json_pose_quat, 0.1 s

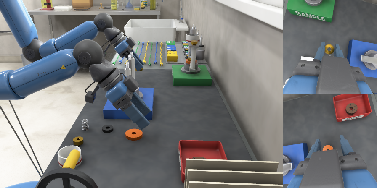R 668 -218 935, 63 -1 -78, -1 -100 0, 64. L 627 208 951, 63 0 -78, 0 -100 0, 33. Base. Camera 705 -886 1288, -6 92 -39, 100 6 -1
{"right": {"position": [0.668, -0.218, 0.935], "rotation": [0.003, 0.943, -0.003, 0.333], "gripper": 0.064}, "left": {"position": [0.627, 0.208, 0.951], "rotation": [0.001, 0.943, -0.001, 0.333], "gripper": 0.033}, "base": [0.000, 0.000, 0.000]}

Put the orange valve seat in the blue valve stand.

{"right": {"position": [0.645, -0.197, 0.934], "rotation": [0.002, 0.943, -0.002, 0.332]}, "left": {"gripper": 0.024}}
